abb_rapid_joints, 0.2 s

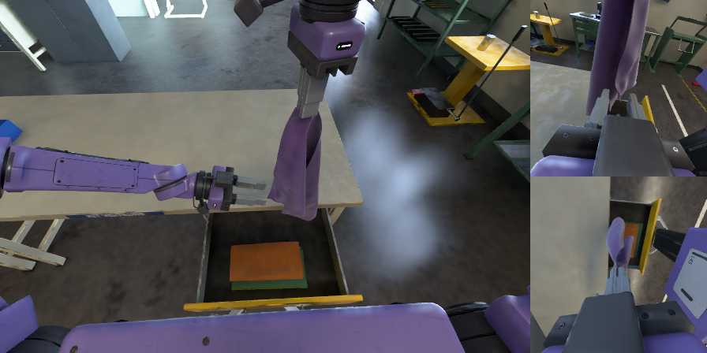R joints 165 20 49 93 12 -111 158, 400 -87 1274, 0 0 -100, -97 -25 0, 2. L joints 129 41 33 127 59 -35 -134, 384 -7 1041, -2 -96 -29, -100 2 0, 34. Torso joints 768. Base. Head -3 54. Camera 123 -4 1474, 58 -3 -81, -5 -100 0
T_ROB_R: MoveAbsJ [164.9,19.5,48.8,93.3,12.0,-111.0,158.2], vmax, fine, tool0;
T_ROB_R: g_MoveTo 1.9;
T_ROB_L: MoveAbsJ [129.4,41.2,32.5,127.5,59.3,-34.5,-133.7], vmax, fine, tool0;
T_ROB_L: g_MoveTo 33.9;
Set_torso [768.2];
Set_base [0.0,0.0,0.0];
Set_head [-3.0,54.4];

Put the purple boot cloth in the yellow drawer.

T_ROB_R: g_MoveTo 0.0;
T_ROB_L: MoveAbsJ [124.2,39.4,37.6,126.5,61.7,-30.3,-138.3], vmax, fine, tool0;
